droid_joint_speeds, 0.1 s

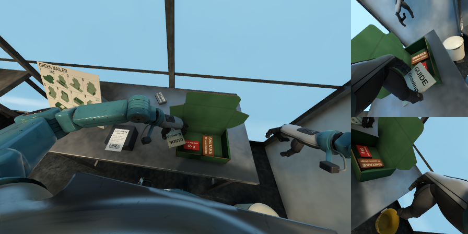R joints 26 92 -43 128 67 -36 17, 374 -339 162, 0 0 -100, 88 47 0, 41, tips 15 8 124, 15 85 125, 6 43 74. L joints 52 44 -71 126 51 -60 14, 357 67 128, 1 -1 -100, -46 89 -2, 69, tips 16 -4 125, 21 -88 126, 4 -88 126. Torso joints 409. Base. Head 11 53. Camera 110 14 597, 59 11 -80, 19 -98 0

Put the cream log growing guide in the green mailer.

[0.00, 0.01, 0.00, 0.01, 0.00, 0.00, 0.01, 0.57, 0.000, 0.000, 0.000, 0.000, 0.000, 0.000, 0.000, 0.000, 0.000, 0.45, -0.96, -0.39, -0.87, 0.38, 0.08, -0.61, 0.43, 0.000, 0.000, 0.000, 0.000, 0.000, 0.000, 0.000, 0.000, 0.000, -0.003, 0.000, 0.000, 0.00, 0.00, 0.00]
